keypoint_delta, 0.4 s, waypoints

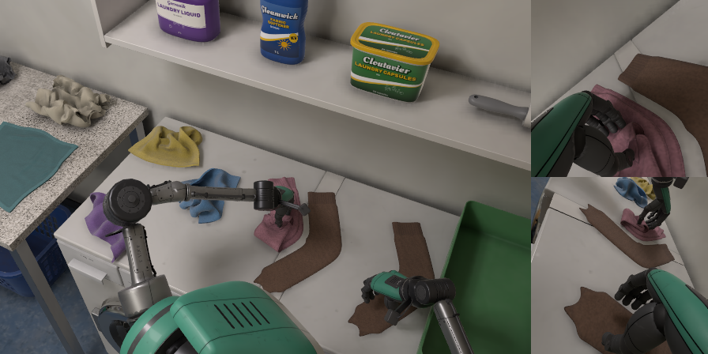R 276 1165 678, -1 100 1, -61 -1 79, 49, tips 15 15 124, 21 78 126, 4 79 125, -12 79 121, -27 81 109. L 54 1188 975, 0 100 1, -39 1 -92, 32, tips 15 -24 124, 20 -70 125, 4 -70 125, -12 -70 122, -27 -73 109. Base. Camera 2066, 0 72 69, 100 0 0

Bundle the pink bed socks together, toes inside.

R500500500503500496497500504t500500500i500501500m500500500r500500500l499499500 L501472510505500502498501495t500500500i500499500m500500500r500501500l500500500 B500500500
